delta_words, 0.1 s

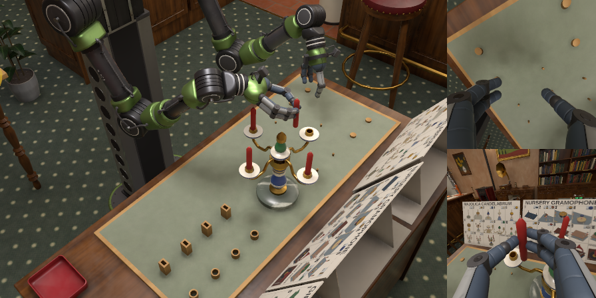R 156 804 918, 86 29 -41, -44 1 -90, 9, tips 0 -12 145, 12 15 147, -12 14 146. L 264 967 1216, 0 100 0, 27 0 -96, 65, tips 0 41 145, 12 -40 146, -12 -40 147. Base. Camera 1112, -3 72 69, 100 4 0

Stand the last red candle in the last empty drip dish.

R right 37 down 14 away 11 cw 7 tipleft 1 close 9t500511496i500491497m500492497 L right 0 open 1t500500500i500500500m500500500 B500500500
